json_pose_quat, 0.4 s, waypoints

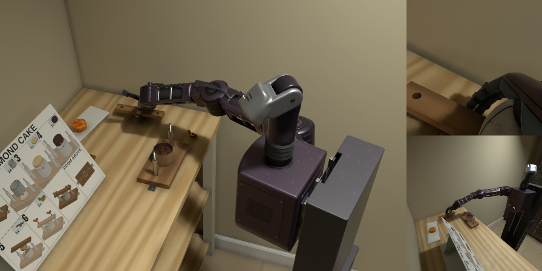R 720 -306 901, 39 12 -91, 30 -96 0, 38, tips 13 14 105, 20 65 105, 5 65 105, -8 34 55, -18 33 50. Base. Camera -231 751 2042, 40 -63 -67, -84 -54 -1
{"arm": {"position": [0.720, -0.306, 0.901], "rotation": [0.032, -0.967, -0.147, -0.205], "gripper": 0.038, "thumb": [0.013, 0.014, 0.105], "index": [0.020, 0.065, 0.105], "middle": [0.005, 0.065, 0.105], "ring": [-0.008, 0.034, 0.055], "little": [-0.018, 0.033, 0.050]}, "base": [0.000, 0.000, 0.000]}

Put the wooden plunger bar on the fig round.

{"arm": {"gripper": 0.024, "thumb": [0.013, 0.021, 0.105], "index": [0.020, 0.056, 0.105], "middle": [0.005, 0.056, 0.105], "little": [-0.017, 0.033, 0.050]}}
